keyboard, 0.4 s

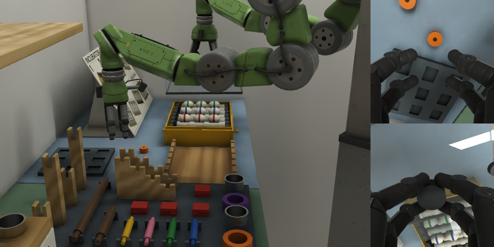R 67 341 1566, 0 100 1, 94 0 -35, 5, tips 19 -10 145, 18 10 145, -18 12 146, -18 -13 146. L -198 430 1119, 0 100 0, 27 0 -96, 35, tips 19 25 147, 18 -26 146, -18 -25 146, -18 25 147. Base. Camera 1363, -1 34 94, 100 2 0

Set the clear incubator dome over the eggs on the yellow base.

R> a1 r25 s42 e13 x5 L> x1
